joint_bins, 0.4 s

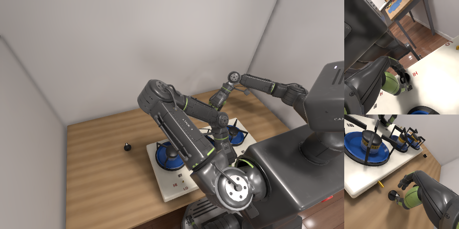R joints 71 32 -77 75 109 -76 -73, 491 -98 58, 0 0 -100, -33 94 0, 27, tips 15 26 124, 23 68 125, 6 68 125, -10 40 66, -21 39 59. L joints 110 20 -125 129 134 -55 -102, 188 80 86, -1 -1 -100, 100 2 -1, 30, tips 15 -24 124, 24 -70 125, 6 -69 125, -10 -43 56, -22 -42 51. Torso joints 452. Base. Camera -42 421 799, 61 -27 -74, -37 -93 3

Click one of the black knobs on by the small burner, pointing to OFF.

128 128 128 128 128 128 128 71 128 128 128 128 128 128 128 128 128 128 128 128 128 128 128 128 128 128 128 128 128 128 92 127 141 130 129 121 130 128 121 129 128 128 128 128 128 128 128 128 128 128
